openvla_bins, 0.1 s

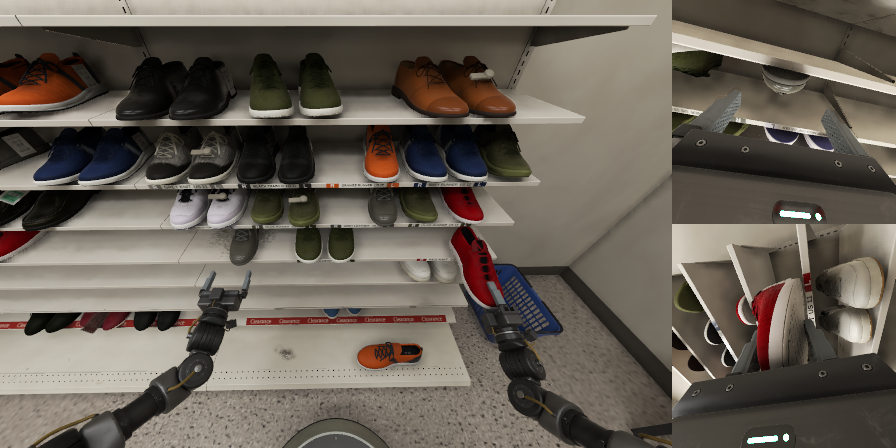R 485 213 724, -1 -77 64, 0 64 77, 53. L -358 174 764, -3 -67 74, -100 1 -2, 110. Base. Head 0 42. Camera 1375, 0 -74 -67

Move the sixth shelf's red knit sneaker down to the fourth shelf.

127 115 144 128 128 128 100 128 128 128 128 128 128 255 128 128 128 128 128
